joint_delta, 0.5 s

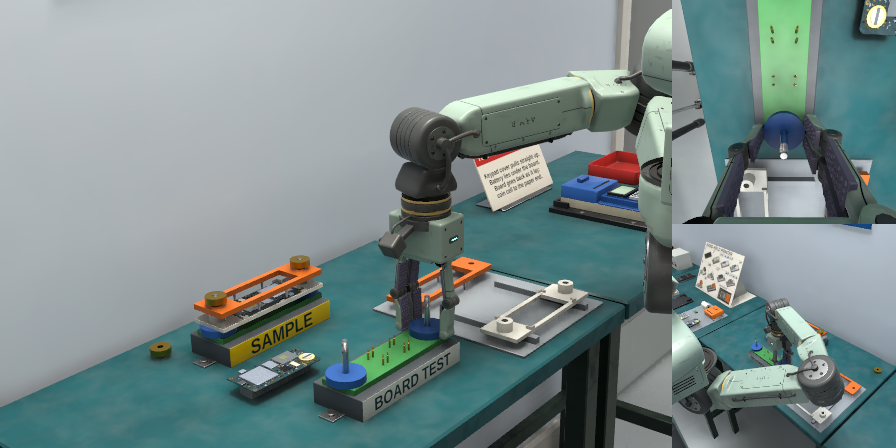R joints 60 106 -79 132 -70 87 -20, 563 55 58, 0 0 -100, 100 6 0, 49. Torso joints 584. Base. Camera -220 976 616, 68 -66 -33, -71 -71 -4

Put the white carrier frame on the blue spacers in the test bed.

R504503508500506504498513 B500500500
